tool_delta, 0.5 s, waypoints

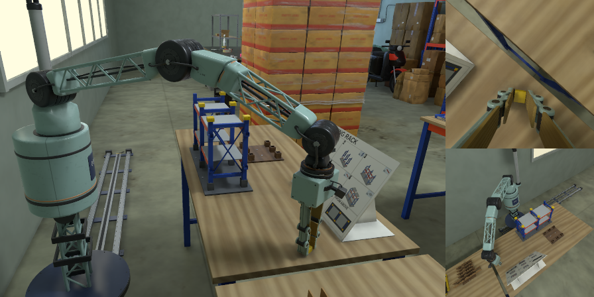R 264 631 823, 0 100 0, -70 0 -71, 31. Base. Camera 658, 0 37 93, 100 -1 0

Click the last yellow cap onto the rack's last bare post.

R499500485500500501484 B500501500
